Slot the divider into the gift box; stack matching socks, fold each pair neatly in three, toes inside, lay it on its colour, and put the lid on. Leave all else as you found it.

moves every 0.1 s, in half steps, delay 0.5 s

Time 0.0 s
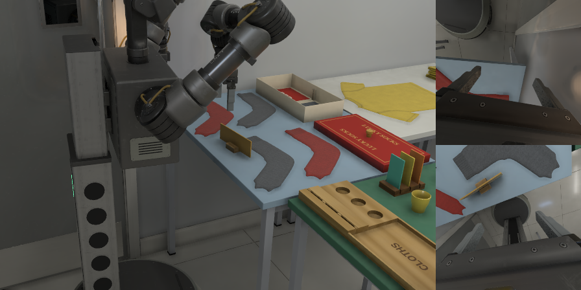C526 R512653643500600500531500405110e538572587 L447677766500600500469500595110e477562732

hold
L511496498
L528492496
L556484492
L578476488
L598468486e540498420
L605466485e535500417
L608466485e530502423
L603470485e524504434
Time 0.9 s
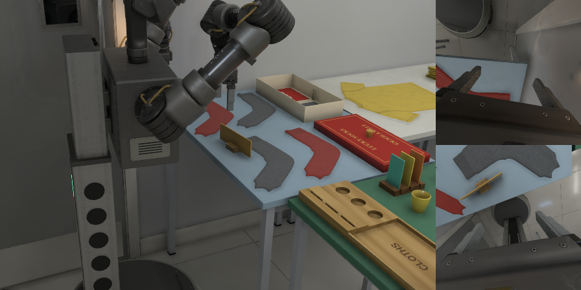C526 R511652644500600500531500405110e538572587 L450676765500600500469500595110e479562730

L587474488
L564482490
L537488496
L517494498
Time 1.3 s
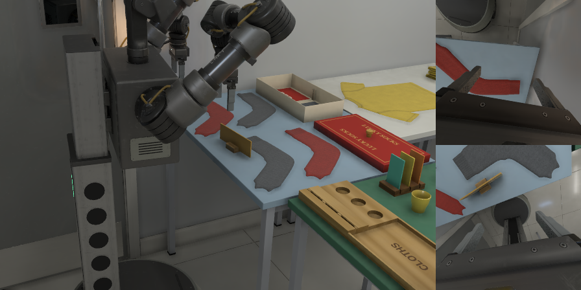C526 R512653643500600500531500405110e538572587 L469670763499600500469500595110e486563715

hold
hold
hold
B499500497
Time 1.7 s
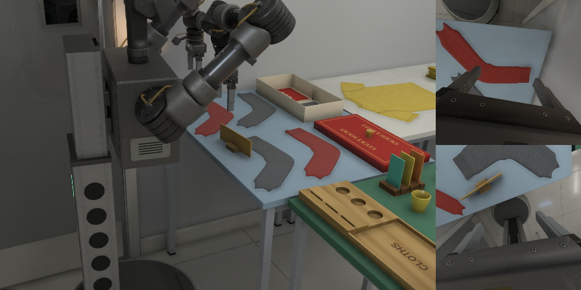C526 R512653643500600500531500405110e538572587 L485666760499600500469500595110e490564705

B497500490
B495500480
B493500470
L500498497 B490500461
R500500497 L503500497 B487501451
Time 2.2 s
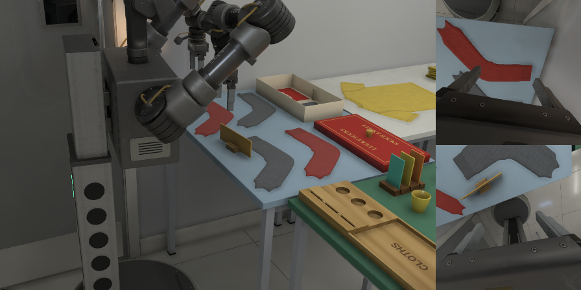C526 R512653643500600500531500405110e538572587 L486665760500600500469500595110e490564704

B485501443
B483501437
B482501432
B481501427
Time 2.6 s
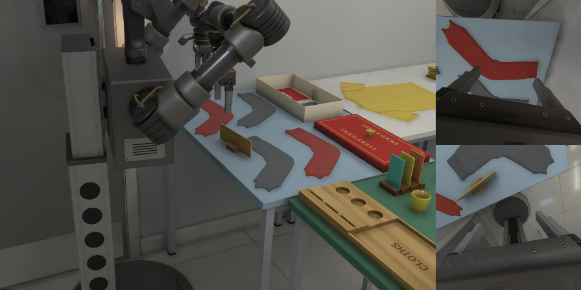C526 R510653638500600500525500403110e534572581 L492665756500600500476500597110e492564700

R499500499 B480501423
B478502418
L499498499 B478502418
B479502419
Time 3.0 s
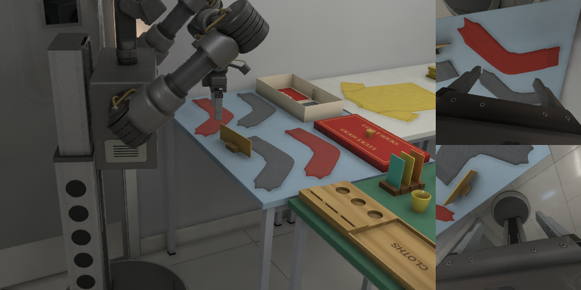C526 R504653623500600500507500400110e519572564 L507665742500600500493500600110e498564688

B479502421
B480502423
B481502427
B481501430
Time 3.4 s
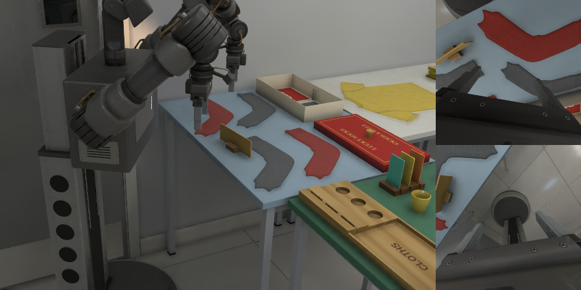C526 R492653604500600500484500401110e494572544 L523665720500600500516500599110e501564670

B482501436
B485501444
B487501450
R503500500 L501502501 B490501459
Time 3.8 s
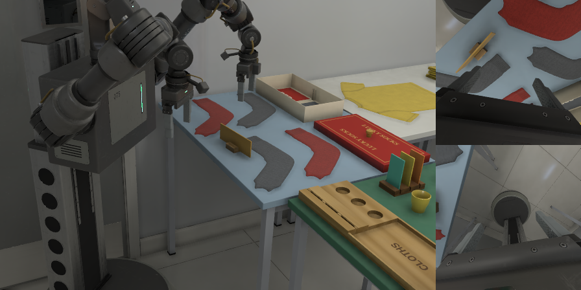C526 R476653590500600500461500408110e463572530 L534665695500600500539500592110e501564651

B492501467
R501500501 B494501478
L500500503 B497501488
hold
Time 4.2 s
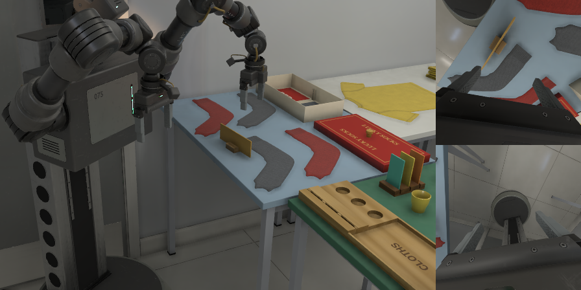C526 R461653581500600500445500417110e436572525 L537665674500600500555500583110e496564637

hold
R503500500
hold
hold
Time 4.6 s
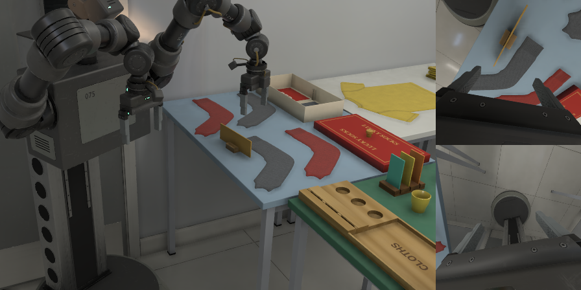C526 R454653578500600500438500422110e422572524 L538665664500600500562500578110e493564629

hold
hold
B500500500
Le497490511
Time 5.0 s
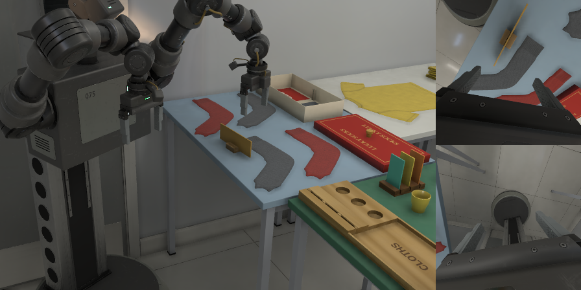C526 R455653578500600500438500422110e422572524 L538665664500600500562500578110e493564629

Le490480525
L497500500500500500460e490476534
L486508508505508506460e495490515
L468518516512516513460e502508487
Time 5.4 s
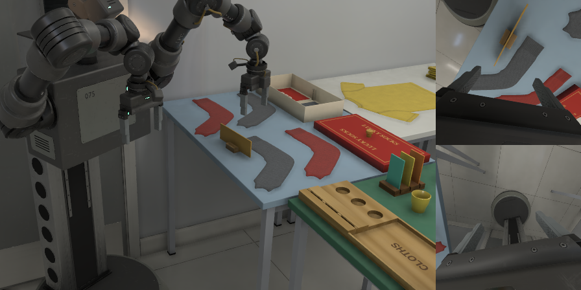C526 R455653578500600500438500422110e422572524 L538665664500600500563500578110e493564629

L447530525522528524460e506532454
L431540531530536530460e506548429
L433538534531536528460e502552425
L445530529527530521500
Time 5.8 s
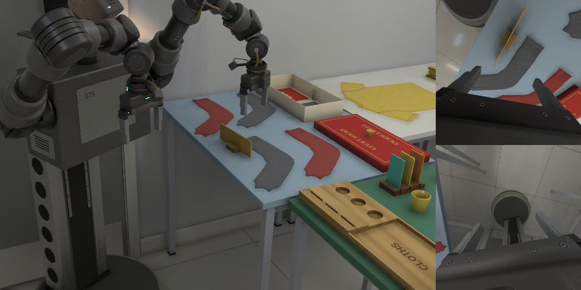C526 R455653578500600500438500422110e422572524 L537665664500600500563500578110e492561633

L468516518516518512500
L486508508508508506500
hold
hold
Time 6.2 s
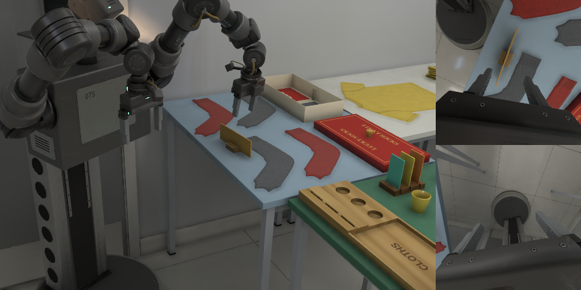C526 R455653578500600500438500422110e422572524 L527672669486598517577500564061e493565626

hold
hold
hold
L506522492
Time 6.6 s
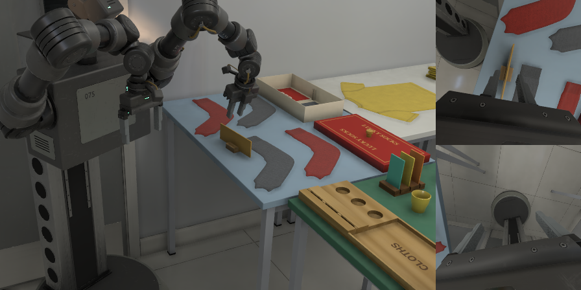C526 R455653578500600500438500422110e422572524 L521675672481594529583500555035e492572617

L513548485
L515578484
L513592488e561558490
L507586493
L500566497499500499466
L499534499
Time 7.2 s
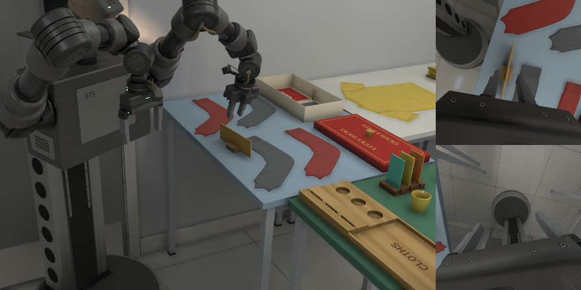C526 R454653578500600500438500422110e422572524 L522676672481594529583500555035e493573616

hold
L500500500
hold
hold
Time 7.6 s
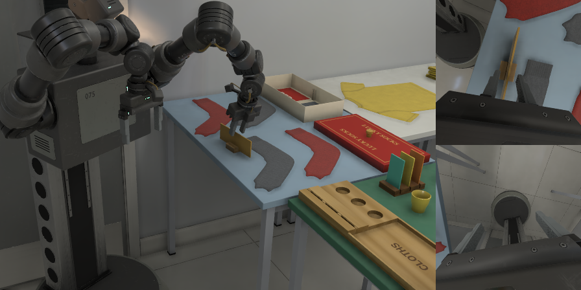C526 R455653578500600500438500422110e422572524 L524692669480594529583500556035e504584614

L500500500
hold
hold
L500474500
